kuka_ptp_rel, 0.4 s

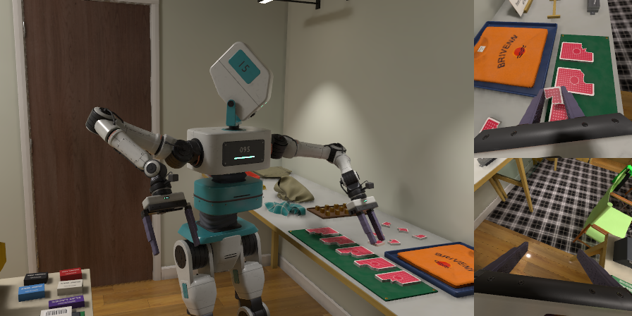R joints 31 120 -50 138 -110 32 46, 383 -420 165, 57 0 -82, 0 -100 -1, 128. L joints 60 76 -75 115 -130 55 52, 524 372 79, 57 2 -82, 4 -100 0, 43. Torso joints 386. Base. Camera 1537 -1007 664, -81 56 -17, 57 82 2

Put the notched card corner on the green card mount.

L: PTP_REL {A1 3.55, A2 -16.17, A3 1.15, A4 -13.36, A5 2.23, A6 2.74, A7 -8.33}
L: GRIP(33.1)
